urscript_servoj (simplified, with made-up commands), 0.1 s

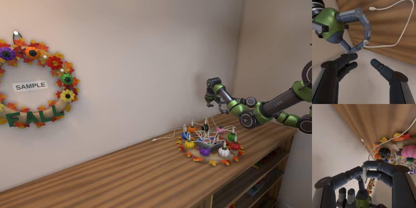R joints -10 11 96 31 -25 -160, 692 0 161, 48 73 -48, -86 28 -43, 5, tips 0 -11 127, 12 10 129, -12 11 129. L joints -8 37 85 6 -99 -84, 716 26 215, 22 -75 -63, 31 66 -68, 30, tips 0 24 146, 12 -23 147, -12 -23 147. Torso joints 613. Base. Camera -89 1071 630, 81 -50 -31, -53 -85 -3
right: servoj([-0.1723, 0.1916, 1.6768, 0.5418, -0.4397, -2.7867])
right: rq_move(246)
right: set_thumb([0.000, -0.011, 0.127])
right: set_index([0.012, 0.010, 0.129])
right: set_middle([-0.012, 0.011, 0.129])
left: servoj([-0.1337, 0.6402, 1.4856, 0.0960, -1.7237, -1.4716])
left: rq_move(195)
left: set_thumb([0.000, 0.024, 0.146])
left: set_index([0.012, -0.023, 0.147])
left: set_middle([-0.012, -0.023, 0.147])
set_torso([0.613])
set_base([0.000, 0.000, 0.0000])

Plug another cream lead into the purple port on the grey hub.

right: servoj([-0.1726, 0.1915, 1.6775, 0.5407, -0.4401, -2.7854])
right: rq_move(255)
right: set_thumb([0.000, -0.004, 0.123])
right: set_index([0.012, 0.004, 0.126])
right: set_middle([-0.012, 0.003, 0.125])
left: servoj([-0.1429, 0.6306, 1.4987, 0.0797, -1.7374, -1.4792])
left: rq_move(201)
left: set_thumb([0.000, 0.021, 0.145])
left: set_index([0.012, -0.021, 0.146])
left: set_middle([-0.012, -0.021, 0.146])
set_base([0.000, 0.000, -0.0002])
